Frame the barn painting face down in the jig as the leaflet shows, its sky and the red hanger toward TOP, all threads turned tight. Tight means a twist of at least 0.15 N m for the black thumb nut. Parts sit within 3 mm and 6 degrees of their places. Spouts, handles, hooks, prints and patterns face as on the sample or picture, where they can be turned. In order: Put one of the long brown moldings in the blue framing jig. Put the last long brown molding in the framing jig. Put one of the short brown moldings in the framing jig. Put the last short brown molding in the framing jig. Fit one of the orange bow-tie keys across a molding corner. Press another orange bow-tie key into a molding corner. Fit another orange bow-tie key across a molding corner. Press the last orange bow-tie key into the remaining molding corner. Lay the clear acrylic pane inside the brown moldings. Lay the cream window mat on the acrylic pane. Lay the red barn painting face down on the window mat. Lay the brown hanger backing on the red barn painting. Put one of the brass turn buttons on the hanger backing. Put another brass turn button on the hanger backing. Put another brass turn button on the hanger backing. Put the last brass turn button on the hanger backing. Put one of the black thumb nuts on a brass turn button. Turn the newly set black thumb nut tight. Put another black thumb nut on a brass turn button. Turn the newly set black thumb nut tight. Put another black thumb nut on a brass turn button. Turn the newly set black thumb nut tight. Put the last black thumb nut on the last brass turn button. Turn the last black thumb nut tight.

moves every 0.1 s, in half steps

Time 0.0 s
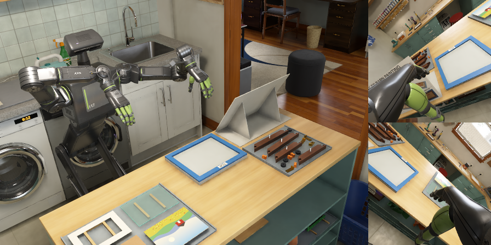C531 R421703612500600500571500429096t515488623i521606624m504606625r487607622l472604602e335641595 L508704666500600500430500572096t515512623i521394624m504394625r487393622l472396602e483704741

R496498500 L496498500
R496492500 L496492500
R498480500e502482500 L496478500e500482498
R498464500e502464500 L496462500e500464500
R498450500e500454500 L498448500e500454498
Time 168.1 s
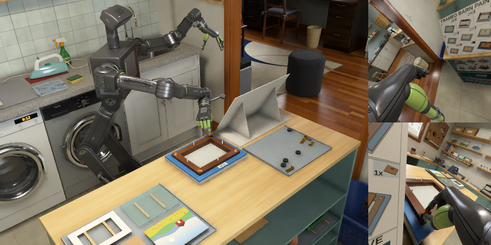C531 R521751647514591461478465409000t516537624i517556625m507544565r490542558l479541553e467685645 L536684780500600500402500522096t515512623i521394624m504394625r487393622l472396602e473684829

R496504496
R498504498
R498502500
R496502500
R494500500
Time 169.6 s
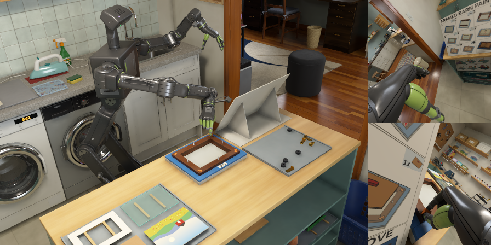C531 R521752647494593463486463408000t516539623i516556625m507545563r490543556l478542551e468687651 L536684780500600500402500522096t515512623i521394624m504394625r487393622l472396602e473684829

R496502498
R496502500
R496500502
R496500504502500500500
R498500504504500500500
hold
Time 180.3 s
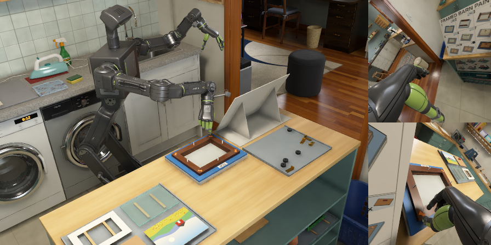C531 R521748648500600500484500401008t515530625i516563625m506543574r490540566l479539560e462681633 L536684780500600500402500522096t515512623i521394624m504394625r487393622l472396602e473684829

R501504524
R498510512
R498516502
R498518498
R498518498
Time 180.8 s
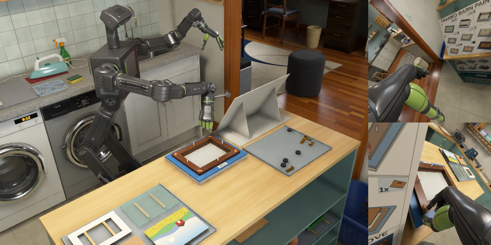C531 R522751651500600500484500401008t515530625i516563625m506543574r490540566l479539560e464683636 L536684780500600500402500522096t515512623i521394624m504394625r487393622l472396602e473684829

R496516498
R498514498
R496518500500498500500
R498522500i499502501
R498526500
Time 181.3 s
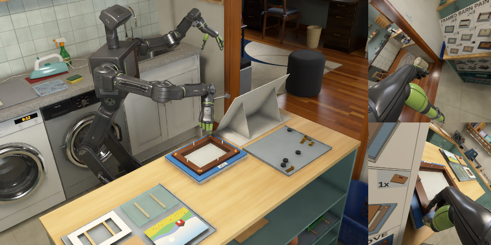C531 R522753651501600499484499401007t515530625i515562624m506543574r490540566l479539560e464685636 L535684780500600500402500522096t515512623i521394624m504394625r487393622l472396602e473684829

hold
Ri499504502
hold
Ri499505502
R496524502
R496510502i499506502
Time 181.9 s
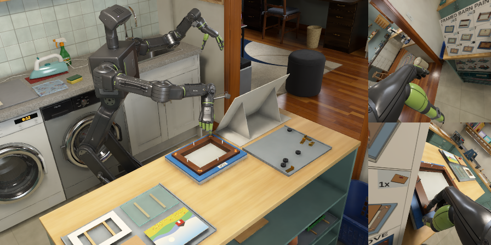C531 R522753651501600498484498401007t515530625i515562625m506543574r490540566l479539560e464685637 L536684780500600500402500522096t515512623i521394624m504394625r487393622l472396602e474684829

R496490500e502486496
R496460498i499505501
R496434498i500502500
R494432500i500498499
R494454500i500497499
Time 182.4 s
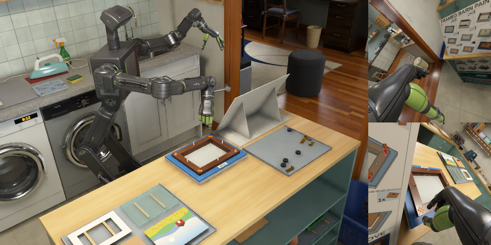C531 R522741651500600500485500401009t515530625i515565626m506543574r490540566l479539560e463678634 L536684780500600500402500522096t515512623i521394624m504394625r487393622l472396602e474684829

R496476498
hold
hold
hold
hold
Rt500495501i500506501m500500504
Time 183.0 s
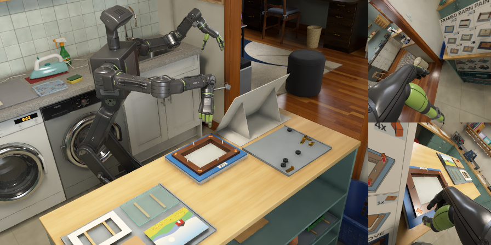C531 R522740651500600500485500401008t515530625i515564626m506543574r490540566l479539560e463677634 L536684780500600500402500522096t515512623i521394624m504394625r487393622l472396602e474684829

Rt500483502i499520502m499502519
Rt500469501i505532501m498522541
Rt500465498i507532498m499552544
Rt500474496i506522496m499553528
Ri505511497m502540508
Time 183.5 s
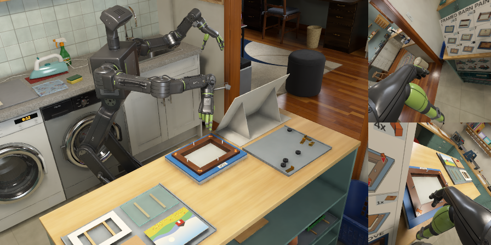C531 R522740651500600500485500401086t515493625i521601625m504588625r490540566l479539560e463677634 L536684780500600500402500522096t515512623i521394624m504394625r487393622l472396602e474684829

R498498500m502519500
hold
hold
hold
hold
B496496503
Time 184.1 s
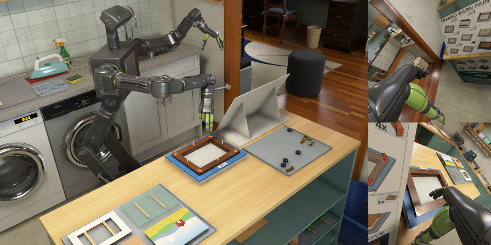C531 R522740651500600500485500401096t515488623i524606624m506606625r490540566l479539560e463677634 L536684780500600500402500522096t515512623i521394624m504394625r487393622l472396602e474684829

B490489507
B482480513
B474471518
B467464523
B462458527
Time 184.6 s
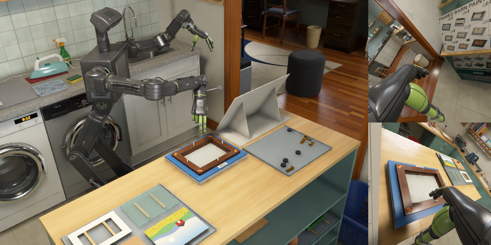C531 R513740649500600500490500400096t515488623i524606624m506606625r490540566l479539560e455677627 L520684778500600500401500517096t515512623i521394624m504394625r487393622l472396602e455684824

B459454530
B457451531
B457451532
B457451532
B459454530
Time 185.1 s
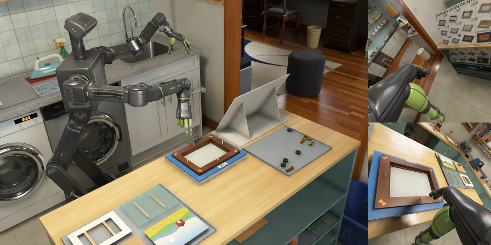C531 R491740641500600500503500400096t515488623i524606624m506606625r490540566l479539560e439677615 L482684770500600500400500504096t515512623i521394624m504394625r487393622l472396602e416684809

B462458527
B467464524
B473470520
B480478515
B488486509
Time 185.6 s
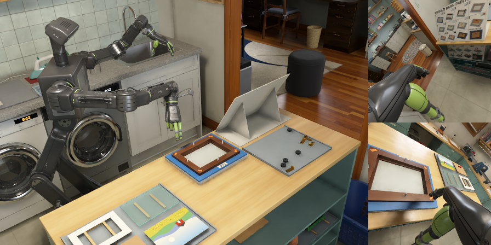C531 R479740635500600500510500401096t515488623i524606624m506606625r490540566l479539560e428677605 L460684763500600500400500496096t515512623i521394624m504394625r487393622l472396602e389684796

hold
hold
hold
hold
hold
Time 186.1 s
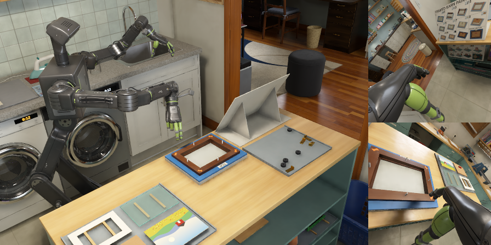C531 R480740636500600500511500401096t515488623i524606624m506606625r490540566l479539560e427677604 L461685764499600500400499496096t515512623i521394624m504394625r487393622l472396602e387684795

hold
hold
hold
hold
hold
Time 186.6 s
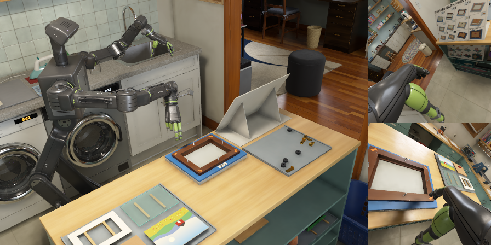C531 R479740635500600500511500401096t515488623i524606624m506606625r490540566l479539560e427677604 L460684763500600500400500496096t515512623i521394624m504394625r487393622l472396602e387684795

hold
L496496496
hold
hold
R495494474502496500500t500508501i500494501m500495500e495482476
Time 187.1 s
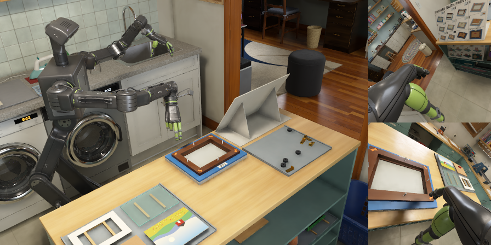C531 R479740635500600500511500401096t515488623i524606624m506606625r490540566l479539560e427677604 L460684763500600500400500496096t515512623i521394624m504394625r487393622l472396602e387684795

R491490444506492500500t500518501i500484501m500488500e487472446 Le500496500
R486484412510490502500t500517501i500485501m500488500e474472413
R481484390512486504500t500514500i500488500m500488500e459482393
R481482378512484504500t500514500i500488500m500488500e447484389
R481484374512484504500t500514500i500488500m500488500
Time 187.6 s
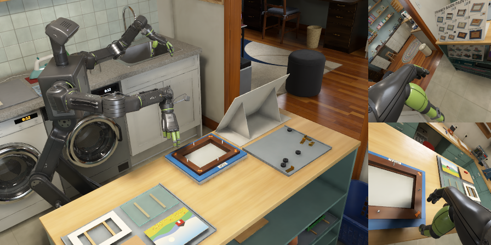C531 R475736609497600509523509403057t515513624i524583625m506587625r490540566l479539560e418671580 L460684763500600500400500496096t515512623i521394624m504394625r487393622l472396602e387684795

R483486376512484502500t500513500i500488500m500488500
R483488378512484502500t500510500i500488500m500488500
R481490376512484504500t500508500i500488500m500488500
R481494376512484506500t500507500i500495500m500488500
R481498376512482506500t500502500i500495500m500495500
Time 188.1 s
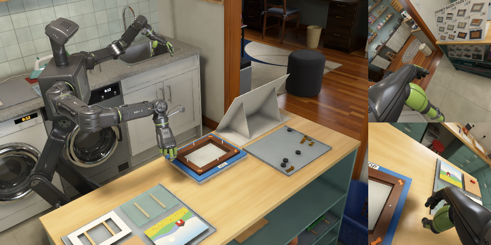C531 R472734580493598519535520409027t515527624i524567626m506570625r490540566l479539560e399671557 L460684763500600500400500496096t515512623i521394624m504394625r487393622l472396602e387684795

R481500376512482504500t500502500m500495500
R481502376512484504500m500499500
R481504378510484506500t501507499i499496499m500496499r500500499l500500498e459504477
R481508378510484506500t500502500i500498500m500499500r499500500l501500500e476502487
R483510378510482506500t501506498i500496499m500496499r500500499l500500499e490504494
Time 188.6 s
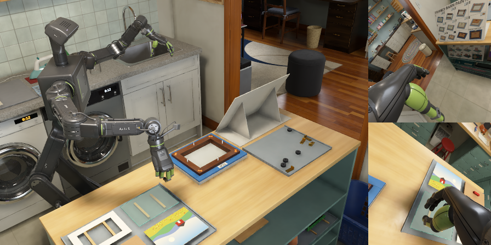C531 R467736544483594529548533419017t515531624i523562625m506564625r490540565l479539559e386673548 L460684763500600500400500496096t515512623i521394624m504394625r487393622l472396602e387684795

R483514380510482506500t500498500i500502500m500500501r500500501l500500501
R481516384508484506500t500497501
R483526404506486506500
R488536426504488504500
R493542446502492502500
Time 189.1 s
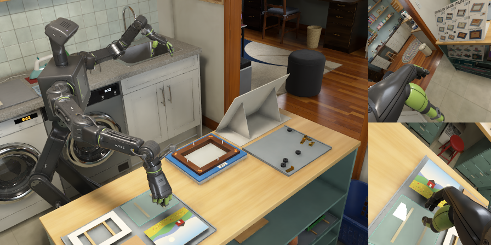C531 R463744518474591533556542429020t515529625i523564625m506564626r490540566l478539560e392678552 L460684762500600500400500496096t515512623i521394624m504394625r487393622l472396602e387684795

R493544472
R496538492
R496518500
R496502502500500500500
hold
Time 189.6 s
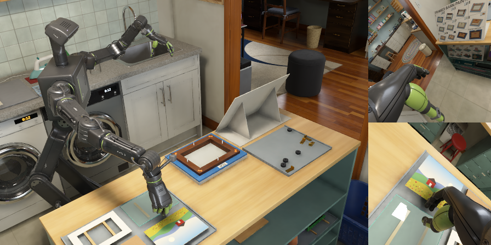C531 R462750515474591533557542429020t515529625i523564625m506564626r490540566l478539560e396683555 L460684763500600500400500496096t515512623i521394624m504394625r487393622l472396602e387684795

hold
hold
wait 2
R498496504
R496494506
hold
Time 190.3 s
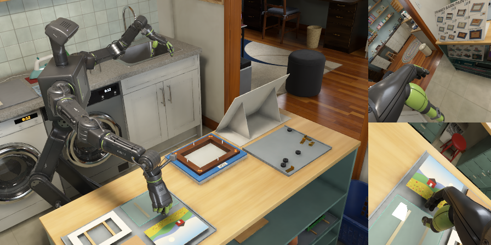C531 R463750516474591533556542429020t515529625i523564625m506564626r490540566l478539560e396683555 L460684763500600500400500496096t515512623i521394624m504394625r487393622l472396602e387684795

hold
hold
R494514502
R490532502
R490536502
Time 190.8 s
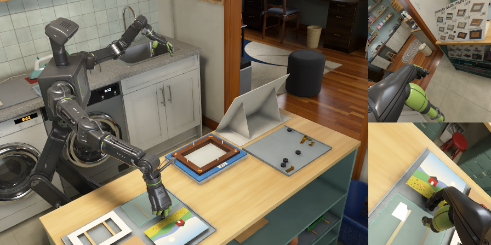C531 R461755516474591533556542429020t515529625i523564625m506564626r490540566l478539560e396684555 L460684763500600500400500496096t515512623i521394624m504394625r487393622l472396602e387684795

R492526504
R492512510
R486504516
R483500520m500502500
R481496523500498500500e465482479
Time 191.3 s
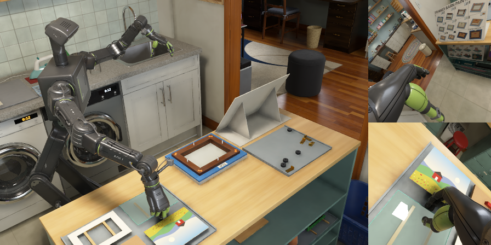C531 R459758519474591533557542429021t515529625i523564625m506565626r490540566l478539560e390685552 L460684763500600500400500496096t515512623i521394624m504394625r487393622l472396602e387684795

R479496525
R479496525
R481498523
R485496520
R488496514
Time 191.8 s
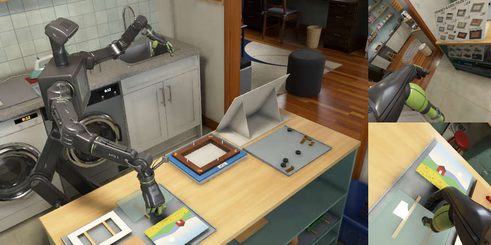C531 R454758525473591533557542430021t515529625i523565625m506565625r490540566l478539560e382681547 L460684763500600500400500496096t515512623i521394624m504394625r487393622l472396602e387684795

R492496508
R496498504
R498498504
hold
hold
R498474500
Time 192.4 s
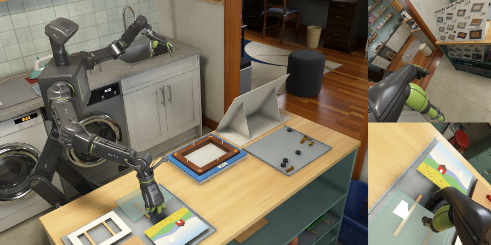C531 R454758525473591533557543430021t515529625i523565625m506565625r490540566l478539560e381681546 L460684763500600500400500496096t515512623i521394624m504394625r487393622l472396602e387684795

R496452502496500496500
R484450512484502488500
R473462525473502481500
R465470535467500475500
R457478543461498471500
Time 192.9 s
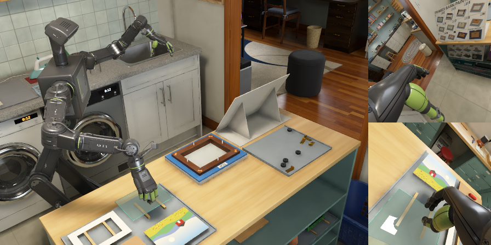C531 R450748528486598517561522424021t515529625i523565625m506565625r490540566l478539560e366677541 L460684763500600500400500496096t515512623i521394624m504394625r487393622l472396602e387684795

R453486549457498467500
R453492553455500463500
R455494553455500463500
R455498551455498465500
R453502549455498465500
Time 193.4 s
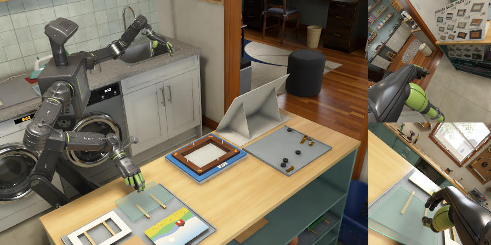C531 R438746541521594472559465427021t515529625i523565625m506565625r490540566l478539560e351677539 L460684763500600500400500496096t515512623i521394624m504394625r487393622l472396602e387684795

R453504549455500463500
R455508549455500463500
R457514549455498465500
R463522541461498471500
R477532527475500481500
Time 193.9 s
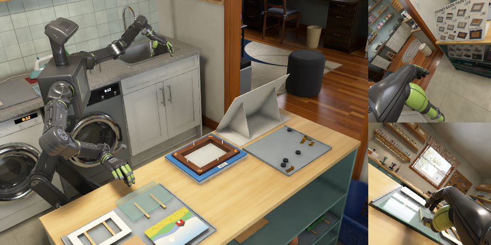C531 R428749552547567443542426448021t515529625i523565625m506565625r490540566l478539560e365685541 L460684763500600500400500496096t515512623i521394624m504394625r487393622l472396602e387684795

R488534512488500490500
R494520502
R496506500
hold
hold
hold
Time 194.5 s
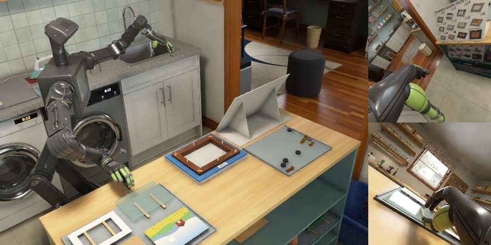C531 R427753552549564441540423450021t515529625i523565625m506565625r490540566l478539560e370689544 L460684763500600500400500496096t515512623i521394624m504394625r487393622l472396602e387684795

hold
R500500498
R500500496
hold
hold
hold
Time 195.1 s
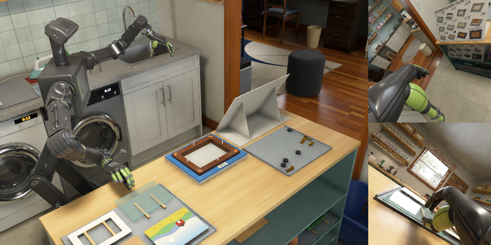C531 R428753552548564441540424450021t515529625i523565625m506565625r490540566l478539560e370689543 L460684763500600500400500496096t515512623i521394624m504394625r487393622l472396602e387684795

R498512500498502500500
R498526498e506522506
R500528496
R500522496
R504514494
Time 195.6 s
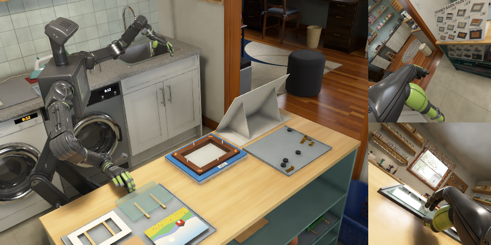C531 R428758551548564440540423450021t515529625i523565625m506565625r490540566l478539560e372693545 L460684763500600500400500496096t515512623i521394624m504394625r487393622l472396602e387684795

R506508490
R512502486
R514498482
R512496482
R508498486
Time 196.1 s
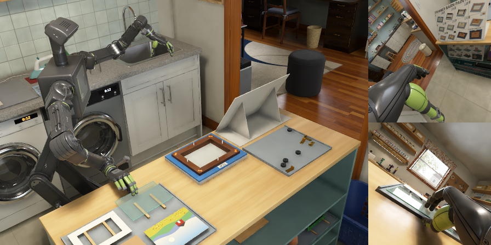C531 R431760547548564440540423450021t515529625i523565625m506565625r490540566l478539560e371693545 L460684763500600500400500496096t515512623i521394624m504394625r487393622l472396602e387684795

hold
R500498498
hold
hold
R498492500t500501500i500496500m500495500
R498484500
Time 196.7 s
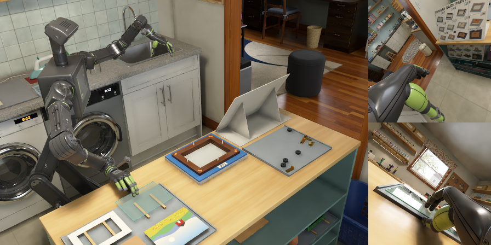C531 R432759546548564440540423450020t515528625i523564625m506564625r490540566l478539560e371692544 L460684763500600500400500496096t515512623i521394624m504394625r487393622l472396602e387684795

R500476500i500496500m500495500
R500472500i500496500m500495500
R500466498i500496500m500495500
R502462496i500495500m500495500
R504460494i500495500m500495500
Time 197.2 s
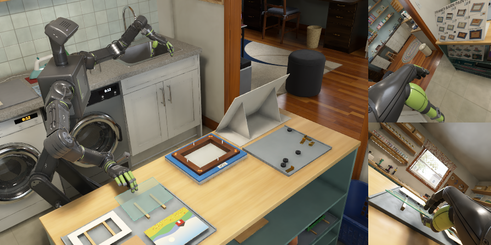C531 R432752546548564440540423450012t515529625i523557625m506555626r490540566l478539560e367688543 L460684763500600500400500496096t515512623i521394624m504394625r487393622l472396602e387684795

R504460492i500495500m500495500
R504464492i500495500
R506466490t500507498i500499499m500499498l500500499
R510458488t501513497i499498498m500497497r500500497l501500498
R510446486t501518494i499496497m499495496l501500497
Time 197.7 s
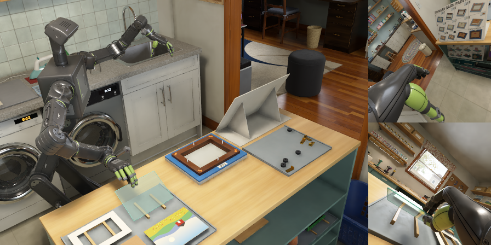C531 R434743543548564440540423450004t515532624i523551625m506550624r490540566l478539559e361683541 L460684763500600500400500496096t515512623i521394624m504394625r487393622l472396602e387684795

R508430488502500500500t501514495i499496498r500500497
R506420490t501512496i499495498m499493497r500500497l501500497
R504420494r500500497
R502428496i498493498r500500497l500500498
R500444498r500500497l500500498
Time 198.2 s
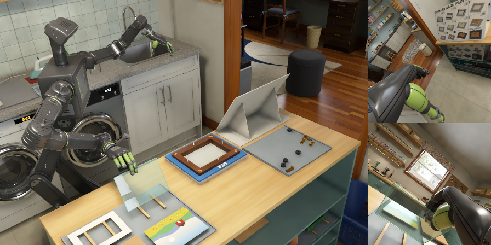C531 R436723540548565440540424450000t516538623i523551624m505550624r490540560l479539555e350675539 L460684763500600500400500496096t515512623i521394624m504394625r487393622l472396602e387684795

R498462500m500493496l500500498
R498480500
Ri499493497r500501498l500501498
hold
hold
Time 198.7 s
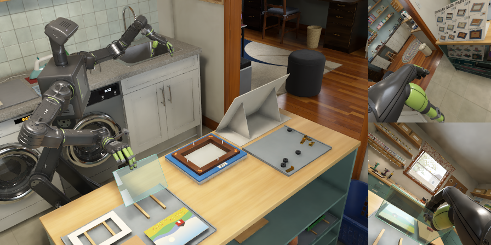C531 R436718540548564440540424450000t515537623i523551625m506550624r491541557l479540552e347674539 L460684763500600500400500496096t515512623i521394624m504394625r487393622l472396602e387684795

R512492518r499501499l500501499
R531486537
R554480559498498500500
R568474574r500502499l500501500
R576472584498498500500e611528519
